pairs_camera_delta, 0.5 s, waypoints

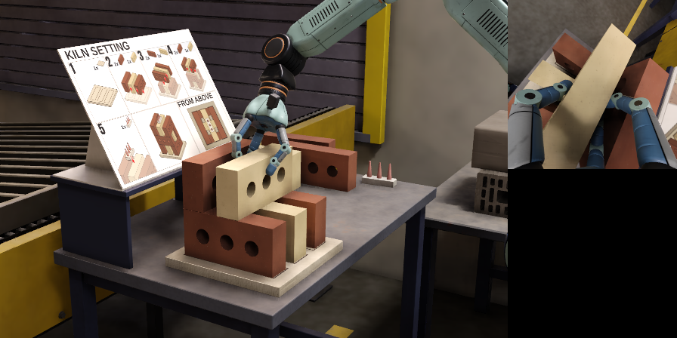R -5 -6 1526, -27 93 -26, -89 -14 43, 38, tips 0 -41 147, 7 18 140, -9 17 140. Base. Camera 633, 0 -96 -29

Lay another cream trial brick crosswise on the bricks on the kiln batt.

position x=+2 y=+0 z=+0 rotation rx=+0.0 ry=+4.0 rz=+1.3 grip=+13 thumb thumb_x=+0 thumb_y=-8 thumb_z=+0 index index_x=+11 index_y=+5 index_z=+2 middle middle_x=-11 middle_y=+6 middle_z=+2 | base forward=+0 left=+0 turn_left=+0.0
